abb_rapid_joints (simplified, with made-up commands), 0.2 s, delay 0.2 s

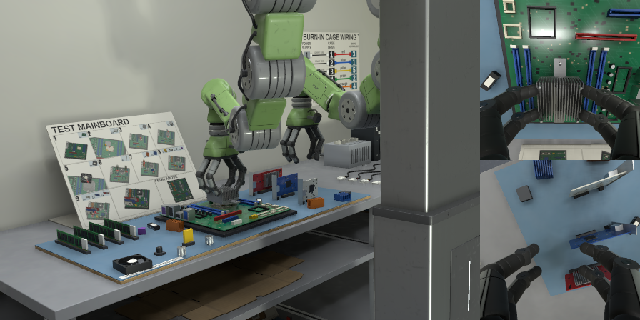R joints 19 -1 45 71 116 153 22, 492 -335 979, 0 0 -100, 26 97 0, 56, tips 19 -36 146, 18 36 147, -18 36 147, -18 -36 147. L joints -28 20 15 72 128 136 67, 515 -25 930, 0 2 -100, -2 100 2, 54, tips 18 35 140, 18 -35 138, -18 -35 139, -18 35 138. Torso joints 817. Base. Camera -613 968 1258, 72 -68 -16, -69 -72 -4
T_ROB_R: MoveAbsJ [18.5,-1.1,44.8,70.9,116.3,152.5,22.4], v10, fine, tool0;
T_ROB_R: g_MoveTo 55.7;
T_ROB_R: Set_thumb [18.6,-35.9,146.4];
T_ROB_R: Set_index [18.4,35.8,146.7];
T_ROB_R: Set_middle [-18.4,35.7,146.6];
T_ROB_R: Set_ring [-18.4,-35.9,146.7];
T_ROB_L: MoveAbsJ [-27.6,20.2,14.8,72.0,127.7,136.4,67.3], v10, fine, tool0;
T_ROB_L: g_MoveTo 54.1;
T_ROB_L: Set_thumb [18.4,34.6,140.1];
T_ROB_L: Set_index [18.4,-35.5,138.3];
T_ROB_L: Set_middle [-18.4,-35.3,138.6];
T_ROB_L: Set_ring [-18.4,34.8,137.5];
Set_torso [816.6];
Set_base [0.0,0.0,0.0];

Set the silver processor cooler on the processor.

T_ROB_R: g_MoveTo 56.0;
T_ROB_R: Set_thumb [18.6,-35.5,146.5];
T_ROB_R: Set_index [18.4,36.1,146.7];
T_ROB_R: Set_middle [-18.4,36.1,146.7];
T_ROB_R: Set_ring [-18.4,-36.2,146.7];
T_ROB_L: MoveAbsJ [-27.6,20.4,14.3,71.9,128.4,135.3,67.9], v10, fine, tool0;
T_ROB_L: g_MoveTo 39.6;
T_ROB_L: Set_thumb [18.4,20.4,136.3];
T_ROB_L: Set_index [18.4,-14.7,132.7];
T_ROB_L: Set_middle [-18.4,-14.9,133.8];
T_ROB_L: Set_ring [-18.4,13.4,130.5];
Set_base [-0.1,0.0,0.0];
